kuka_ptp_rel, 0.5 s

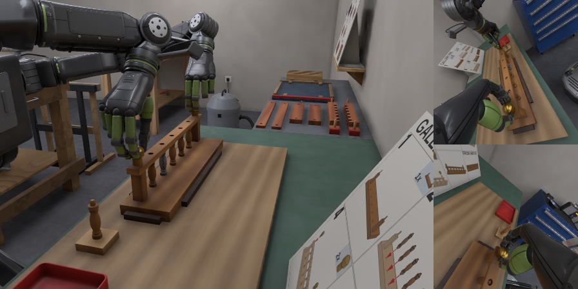R joints 123 9 -122 66 -72 113 -38, 530 -161 1004, 1 0 -100, -18 -98 -1, 20, tips 15 29 124, 24 63 125, 6 65 125, -10 40 65, -21 39 59. L joints 97 34 -73 59 116 -90 -55, 567 177 1002, 0 0 -100, -8 100 0, 24, tips 15 -27 124, 24 -66 125, 6 -66 125, -10 -41 66, -22 -39 60. Torso joints 298. Base. Camera 763 -738 1243, -14 92 -36, 99 15 0

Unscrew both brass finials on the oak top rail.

R: PTP_REL {A1 4.44, A2 9.29, A3 2.96, A4 19.80, A5 -12.72, A6 -13.75, A7 -21.15}
R: GRIP(3.8)
R: SET_thumb({thumb_x 1.0, thumb_y 8.1, thumb_z -3.3})
R: SET_index({index_x -0.7, index_y -4.0, index_z -1.9})
R: SET_middle({middle_x -0.4, middle_y -3.9, middle_z -2.0})
R: SET_ring({ring_x 0.1, ring_y 0.0, ring_z -4.0})
R: SET_little({little_x 0.6, little_y 0.5, little_z -2.5})
L: PTP_REL {A1 2.61, A2 9.57, A3 -5.51, A4 21.36, A5 -13.72, A6 17.40, A7 41.98}
L: GRIP(3.7)
L: SET_thumb({thumb_x 4.2, thumb_y -36.3, thumb_z -20.6})
L: SET_index({index_x -2.4, index_y 20.8, index_z -8.3})
L: SET_middle({middle_x -1.2, middle_y 19.8, middle_z -9.1})
L: SET_ring({ring_x 0.0, ring_y 0.1, ring_z -4.8})
L: SET_little({little_x 0.8, little_y -0.6, little_z -3.9})
SET_torso({t1 1.1})
